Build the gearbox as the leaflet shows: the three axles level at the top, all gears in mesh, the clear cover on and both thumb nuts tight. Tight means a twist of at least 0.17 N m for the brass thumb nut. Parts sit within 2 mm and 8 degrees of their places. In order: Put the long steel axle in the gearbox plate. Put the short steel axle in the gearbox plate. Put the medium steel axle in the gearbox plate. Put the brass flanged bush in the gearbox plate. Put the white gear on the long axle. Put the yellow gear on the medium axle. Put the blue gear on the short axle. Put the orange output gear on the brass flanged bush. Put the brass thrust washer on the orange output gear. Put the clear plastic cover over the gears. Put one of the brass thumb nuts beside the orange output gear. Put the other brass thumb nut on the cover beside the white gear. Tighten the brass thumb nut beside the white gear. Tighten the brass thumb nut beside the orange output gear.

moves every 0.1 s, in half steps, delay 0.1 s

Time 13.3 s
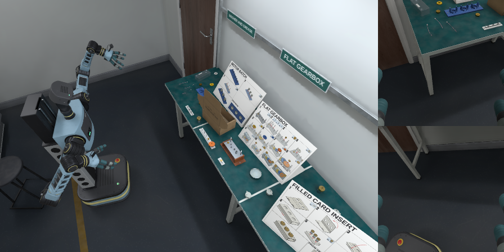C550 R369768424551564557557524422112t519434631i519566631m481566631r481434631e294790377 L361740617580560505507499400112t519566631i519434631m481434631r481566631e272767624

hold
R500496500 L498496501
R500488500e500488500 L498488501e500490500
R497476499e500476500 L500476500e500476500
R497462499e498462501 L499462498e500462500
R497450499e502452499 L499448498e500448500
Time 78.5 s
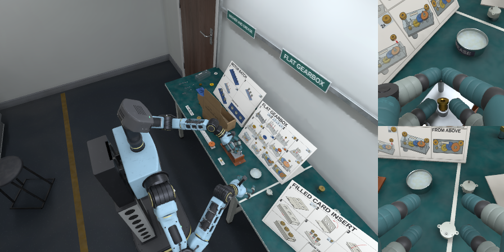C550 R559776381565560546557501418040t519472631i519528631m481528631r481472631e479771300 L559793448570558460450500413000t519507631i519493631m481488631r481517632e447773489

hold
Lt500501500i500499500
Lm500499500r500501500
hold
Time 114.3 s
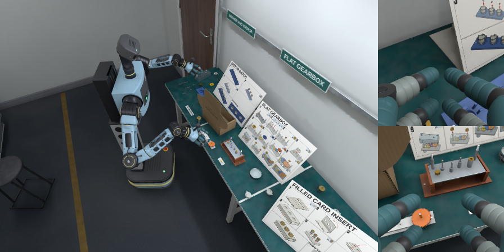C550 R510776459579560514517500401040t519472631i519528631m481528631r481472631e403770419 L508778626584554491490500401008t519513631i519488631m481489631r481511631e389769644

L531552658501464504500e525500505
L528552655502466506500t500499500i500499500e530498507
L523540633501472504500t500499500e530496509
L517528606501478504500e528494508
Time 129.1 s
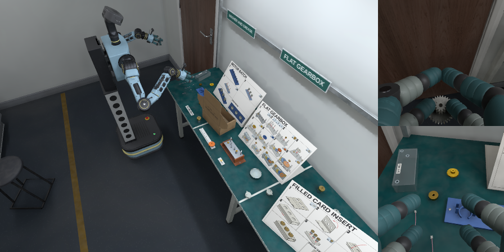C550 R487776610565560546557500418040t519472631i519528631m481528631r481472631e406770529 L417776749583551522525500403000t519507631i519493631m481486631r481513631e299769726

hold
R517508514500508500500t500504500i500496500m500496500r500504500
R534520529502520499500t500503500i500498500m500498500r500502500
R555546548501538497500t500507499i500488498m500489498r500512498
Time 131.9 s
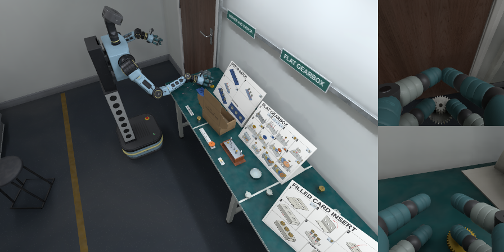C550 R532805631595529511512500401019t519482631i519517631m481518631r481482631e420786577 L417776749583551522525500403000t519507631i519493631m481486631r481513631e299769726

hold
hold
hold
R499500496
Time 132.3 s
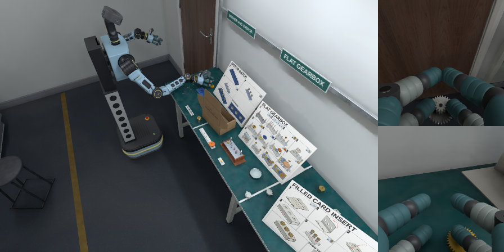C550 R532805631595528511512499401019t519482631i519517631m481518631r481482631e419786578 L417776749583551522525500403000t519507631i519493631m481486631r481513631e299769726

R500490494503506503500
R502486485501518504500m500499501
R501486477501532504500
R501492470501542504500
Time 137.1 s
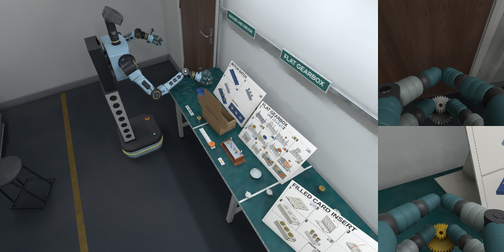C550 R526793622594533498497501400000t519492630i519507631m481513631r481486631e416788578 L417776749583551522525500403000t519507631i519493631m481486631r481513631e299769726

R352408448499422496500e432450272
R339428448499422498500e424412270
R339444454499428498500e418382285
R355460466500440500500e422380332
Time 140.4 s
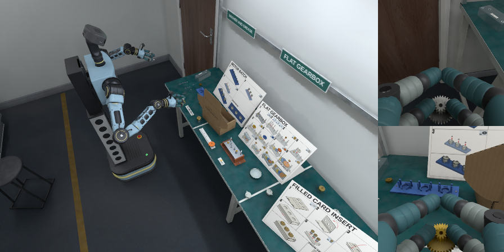C550 R474775544578531554557501418000t519492630i519507631m481513631r481486631e381766458 L405776684583551522525500403000t519507631i519493631m481486631r481513631e286769663

B500446500
B500441500
B500437500
B500434500
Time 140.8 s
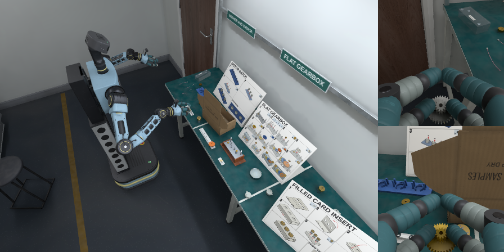C550 R484775523578531554557501418000t519492630i519507631m481513631r481486631e390766438 L415776662583551522525500403000t519507631i519493631m481486631r481513631e296769642

B500432500
B500430500
B500428500
B500427500
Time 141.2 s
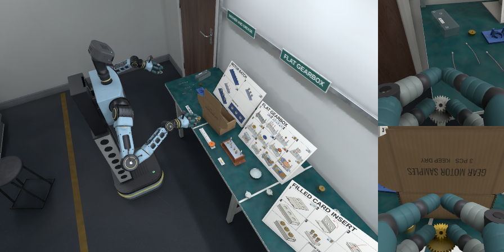C550 R496776496578531554557501418000t519492630i519507631m481513631r481486631e402766412 L428776636583551522525500403000t519507631i519493631m481486631r481513631e308769616

B500427500
B500427500
B500428500
B500429500
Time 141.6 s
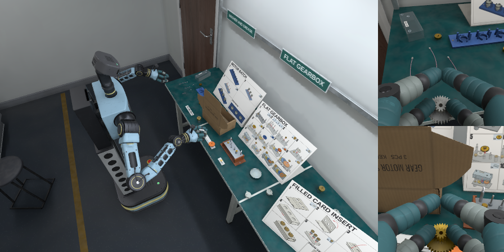C550 R509776468578531554557501418000t519492630i519507631m481513631r481486631e415766384 L441776607583551522525500403000t519507631i519493631m481486631r481513631e321769588

B500431500
B500434500
B500438500
B500442500
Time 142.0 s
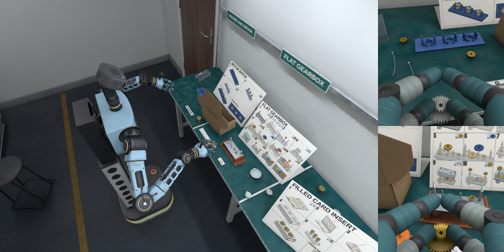C550 R522776441578531554557501418000t519492630i519507631m481513631r481486631e428766357 L453776581583551522525500403000t519507631i519493631m481486631r481513631e333769561

B500446500
B500451500
B500456500
B500462500
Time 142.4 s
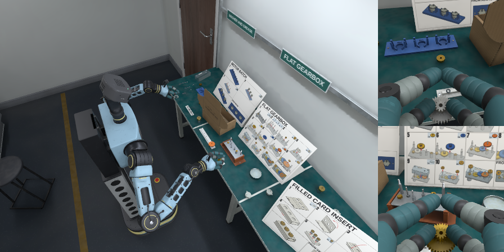C550 R531776421578531554557501418000t519492630i519507631m481513631r481486631e438766336 L462776560583551522525500403000t519507631i519493631m481486631r481513631e343769540

R497498503500500500500 B500468500
B500474500
B500480500
B500487500
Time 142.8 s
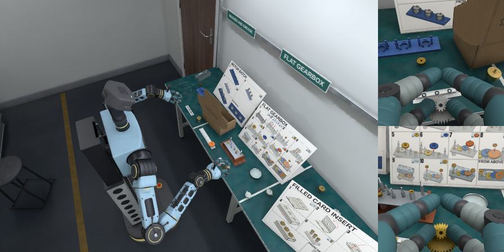C550 R536776409578531554557501418000t519492630i519507631m481513631r481486631e444766323 L468776549583551522525500403000t519507631i519493631m481486631r481513631e349769527

B500493500
B502493500
B506483500
B510469500
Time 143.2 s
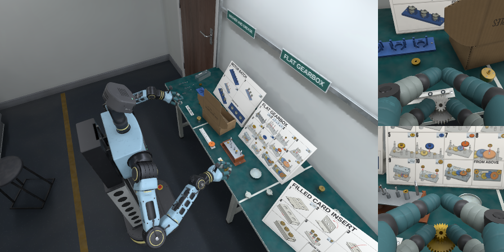C550 R538775407578531554557501418000t519492630i519507631m481513631r481486631e446766319 L469776546583551522525500403000t519507631i519493631m481486631r481513631e351769523

B513456500
B516448500
B517446500
R498498501 B516450499
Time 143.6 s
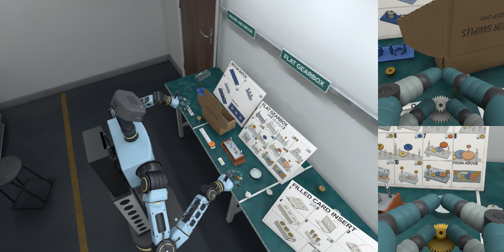C550 R554776389578531554557501418000t519492630i519507631m481513631r481486631e461766301 L485776528583551522525500403000t519507631i519493631m481486631r481513631e367769506

B513459499
B509472500
B504487500
hold
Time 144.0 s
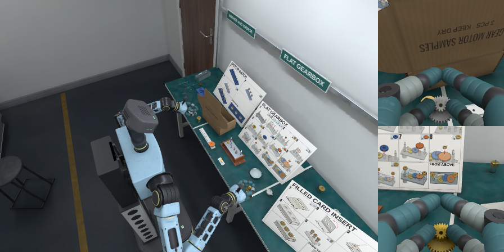C550 R563776379578531554557502418000t519492630i519507631m481513631r481486631e470766292 L495776518583552522525501403000t519507631i519493631m481486631r481513631e375769497

hold
hold
hold
hold
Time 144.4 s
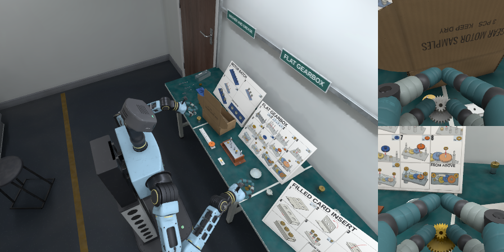C550 R562775380578531554557501418000t519492630i519507631m481513631r481486631e470766292 L494776519583551522525500403000t519507631i519493631m481486631r481513631e376769496

hold
hold
hold
hold
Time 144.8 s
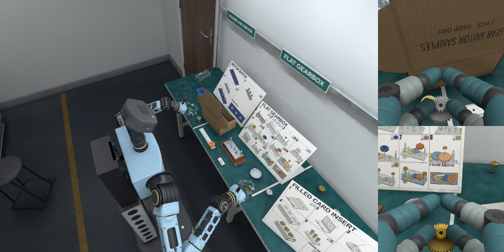C550 R563776379578531554557501418000t519492630i519507631m481513631r481486631e470766292 L494776519583551522525500403000t519507631i519493631m481486631r481513631e376769496

hold
B500498500
B500489500
B501477500
B501464500
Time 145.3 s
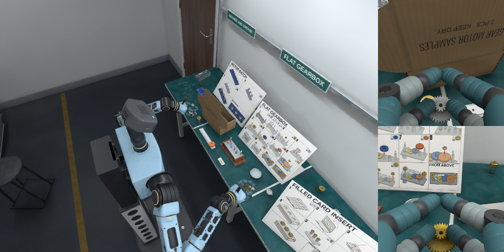C550 R563775379578531554557501418000t519492630i519507631m481513631r481486631e471766290 L494776518583551521525500403000t519507631i519493631m481486631r481513631e377769495

B501453500
B501444501
B501439501
B501437500
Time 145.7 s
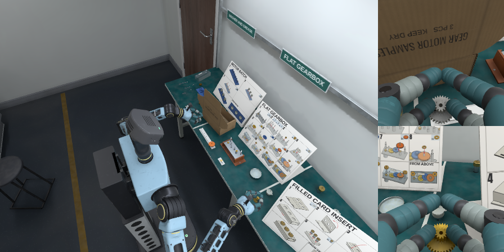C550 R572776361578531554557501418000t519492630i519507631m481513631r481486631e479766273 L503776501583551522525500403000t519507631i519493631m481486631r481513631e385769478

B502437500
B502440500
B501446500
B501456500
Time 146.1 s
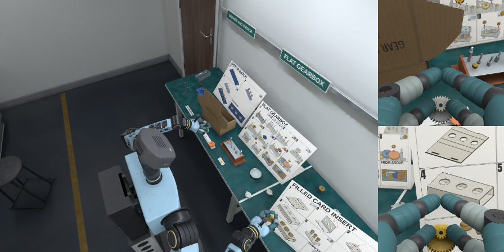C550 R583776337578531554557501418000t519492630i519507631m481513631r481486631e491766250 L514776477583551522525500403000t519507631i519493631m481486631r481513631e396769454

B501467501
B500479501
hold
hold
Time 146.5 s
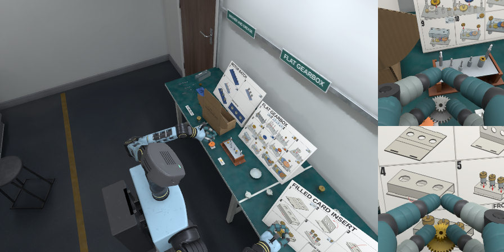C550 R590776324578531555557501418000t519492630i519507631m481513631r481486631e498766236 L521776463583552522526501403000t519507631i519493631m481486631r481513631e402769441

hold
hold
hold
hold
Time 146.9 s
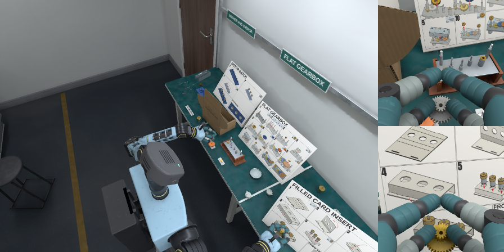C550 R590775324578531554557501418000t519492630i519507631m481513631r481486631e498766236 L520776464583551522526500403000t519507631i519493631m481486631r481513631e403769440

hold
hold
L508488491500488500500
L521480481500476500500
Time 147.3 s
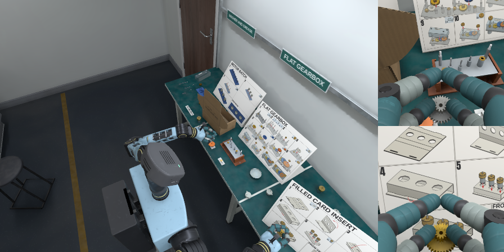C550 R590776324578531554557501418000t519492630i519507631m481513631r481486631e498766236 L521776463583552522526500403000t519507631i519493631m481486631r481513631e403769441

L538480469500456500500
L551488461500442500500
L556496457500432500500
L558504457501426497500
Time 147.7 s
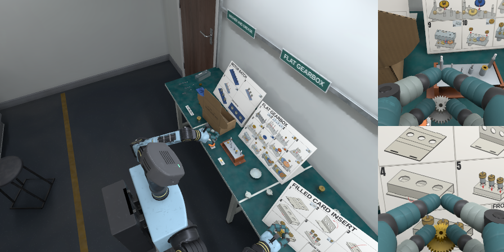C550 R590775324578531554557501418000t519492630i519507631m481513631r481486631e498766236 L525774460577553536542500409000t519507631i519493631m481486631r481513631e413775442

L557508455501424497500
L556512453501424497500
L556516451501426497500e669540409
L556520453502426499500e659528387
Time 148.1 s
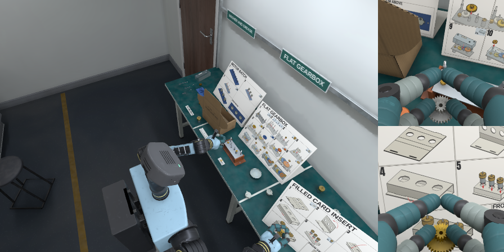C550 R590776324578531554557501418000t519492630i519507631m481513631r481486631e498766236 L534776455557552564575500434000t519507631i519493631m481486631r481513631e438785436

L558522450502428499500e647514368
L558522450502430499500e635498361
L554518452502442499500e613484374
L546516458501456502500e589478396
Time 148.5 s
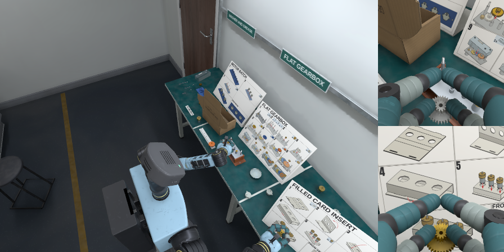C550 R590776324578531554557501418000t519492630i519507631m481513631r481486631e497766236 L543780449528552581595499468000t519507631i519493631m481486631r481513631e462789418

L529510472501472502500e556480432
hold
hold
hold
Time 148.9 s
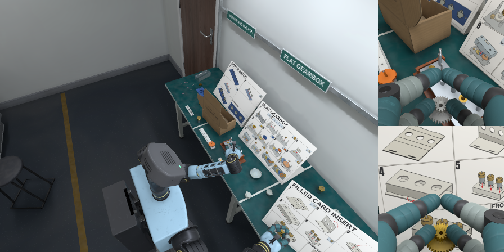C550 R590776324578531554557501418000t519492630i519507631m481513631r481486631e497766236 L548781443510551585599500488000t519507631i519493631m481486631r481513631e474786405

L498502501
hold
L499500504
L501500523e501500496
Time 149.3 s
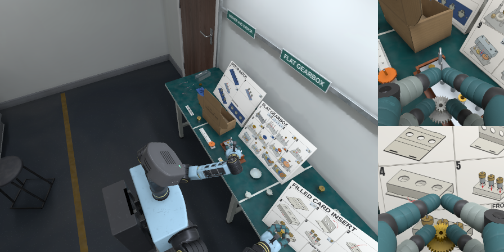C550 R590776324578531554557501418000t519492630i519507631m481513631r481486631e497766236 L549782443510551585599500488000t519507631i519493631m481486631r481513631e474786404

L505502549e501500497
L509508581e503498510
L513514603e505494528
L512518603e503494537
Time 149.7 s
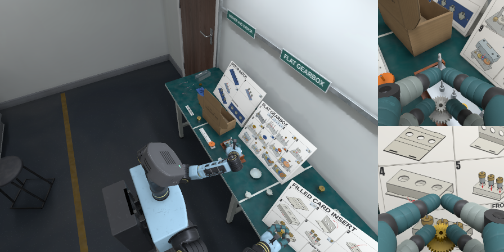C550 R590776324578531554557501418000t519492630i519507631m481513631r481486631e497766236 L550782449510551585599500488000t519507631i519493631m481486631r481513631e474785404

L510520591e501494537
L506522567
L504522545
L501516525
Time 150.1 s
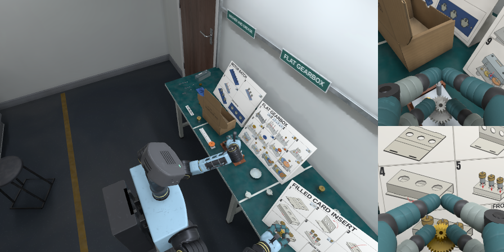C550 R590776324578531554557501418000t519492630i519507631m481513631r481486631e497766236 L552785463510551585599501488000t519507631i519493631m481486631r481513631e475784410

hold
L498502507499500498500
hold
hold
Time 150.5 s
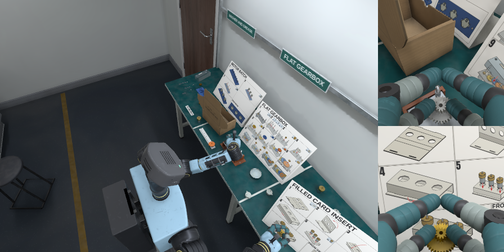C550 R590776324578531554557501418000t519492630i519507631m481513631r481486631e497766236 L552787466510551585599500488000t519507631i519493631m481486631r481513631e475784411

L498500501
hold
L497500499502500499500
L497502499
L497504499
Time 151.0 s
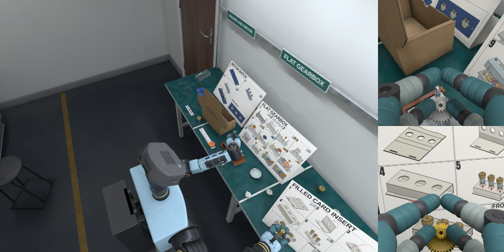C550 R590776324578531554557501418000t519492630i519507631m481513631r481486631e497766236 L552787466510551585599500488000t519507631i519493631m481486631r481513631e475784411

L498508501
hold
hold
hold
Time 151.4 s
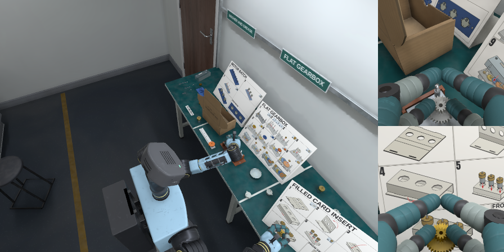C550 R590776324578531554557501418000t519492630i519507631m481513631r481486631e497766236 L552788466510551586599500488000t519507631i519493631m481486631r481513631e474785411

hold
hold
L496502501
L495502504
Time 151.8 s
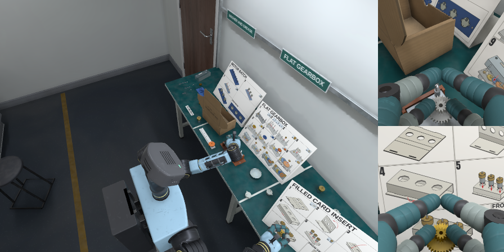C550 R590776324578531554557501418000t519492630i519507631m481513631r481486631e497766236 L552788466510551586599500488000t519507631i519493631m481486631r481513631e474785411

hold
hold
hold
hold
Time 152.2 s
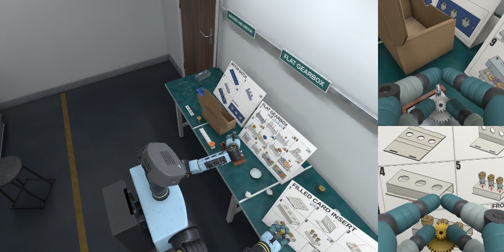C550 R590776324578531554557501418000t519492630i519507631m481513631r481486631e497766236 L552788466510551586599500488000t519507631i519493631m481486631r481513631e474785411

L498496501
L498492501
L498490501
hold
hold
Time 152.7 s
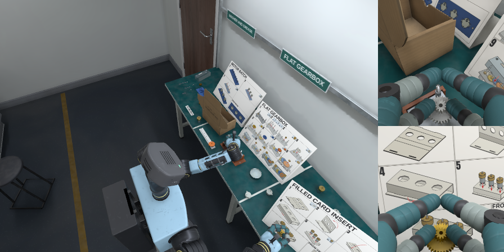C550 R590776324578531554557501418000t519492630i519507631m481513631r481486631e497766236 L552788466510551586599500488000t519507631i519493631m481486631r481513631e474785411

hold
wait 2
L496500501501500497500
L496502501
L496506501
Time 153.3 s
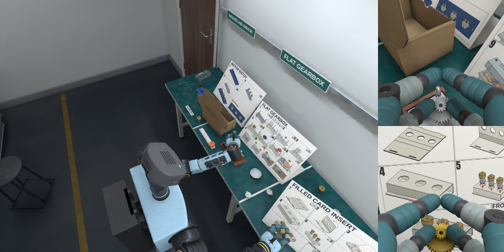C550 R590776324578531554557501418000t519492630i519507631m481513631r481486631e497766236 L552787466510551586599500488000t519507631i519493631m481486631r481513631e474785411

L496508501
hold
hold
hold
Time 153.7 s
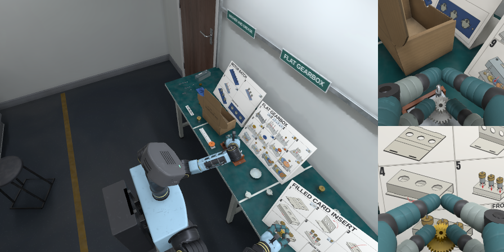C550 R590776324578531554557501418000t519492630i519507631m481513631r481486631e497766236 L552788467511550586599499488000t519507631i519493631m481486631r481513631e474785411

L498500501
hold
hold
hold
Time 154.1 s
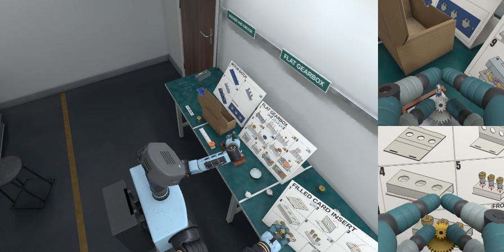C550 R590776324578531554557501418000t519492630i519507631m481513631r481486631e497766236 L552789466511550586599499488000t519507631i519493631m481486631r481513631e474785411

L498508501
L498518501
L498526501
L498528501
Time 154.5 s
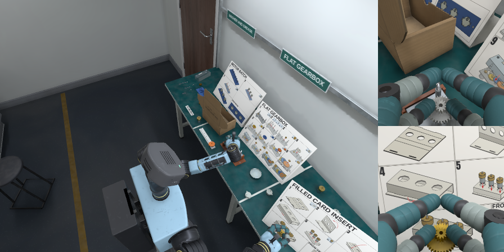C550 R590776324578531554557501418000t519492630i519507631m481513631r481486631e497766236 L552791466511550586599499488000t519507631i519493631m481486631r481513631e473785410

L498522501
hold
hold
hold
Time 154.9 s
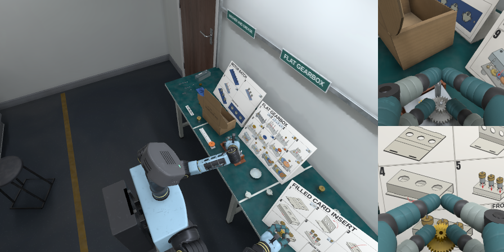C550 R590776324578531554557501418000t519492630i519507631m481513631r481486631e497766236 L552793466511550586599499488000t519507631i519493631m481486631r481513631e473786410

hold
L498502501
L496504501
hold
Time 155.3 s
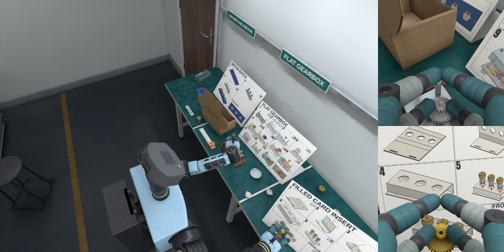C550 R590776324578531554557501418000t519492630i519507631m481513631r481486631e497766236 L552794466511550586599499488000t519507631i519493631m481486631r481513631e473786410

hold
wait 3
Lt500500499i500501499
Lt500503500i500497500m500500499r500499500
Lt500507500i500493500m500499499r500501500
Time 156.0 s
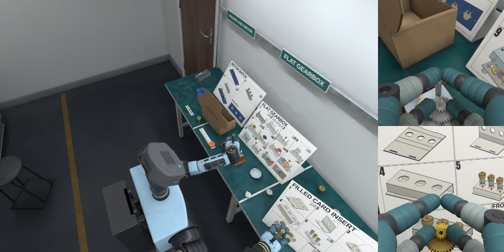C550 R590776324578531554557501418000t519492630i519507631m481513631r481486631e497766236 L552794467511550586599499488000t519508631i519493631m481486631r481513631e472786410

L498498501t500508500i500492500m500498500r500502500
Lr500502500
Li500496500m500499500
hold
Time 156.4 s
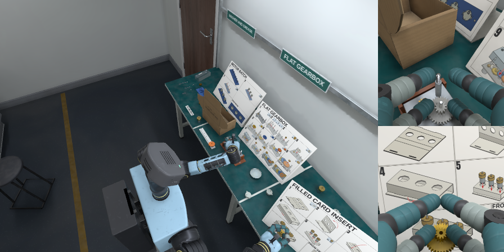C550 R590776324578531554557501418000t519492630i519507631m481513631r481486631e497766236 L552794466511550586599499488014t519516631i519485631m481485631r481515631e472786410

hold
L498496501
L498490501
L498476501
L496460501
L487446500500510500500
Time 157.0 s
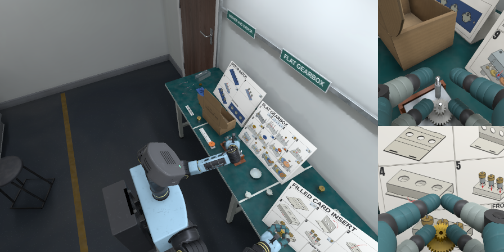C550 R590776324578531554557501418000t519492630i519507631m481513631r481486631e497766236 L552792466511550586599499488015t519516631i519484631m481484631r481516631e473786410

L471434501498528501500e464516518
L452436500496548501500e429530527
L435446500495566504500e396538535
L426460498493578504500e376536539
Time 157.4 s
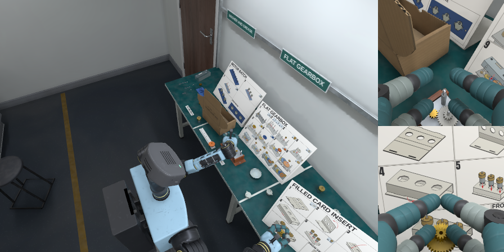C550 R590776324578531555557501418000t519492630i519507631m481513631r481486631e497766236 L548783466524552582596499473015t519516631i519484631m481484631r481516631e469788412

L424470497495584504500e367526544
L425476496495586506500e364514549
L427480496497586505500e366500553
L425482494497586505500e368486554
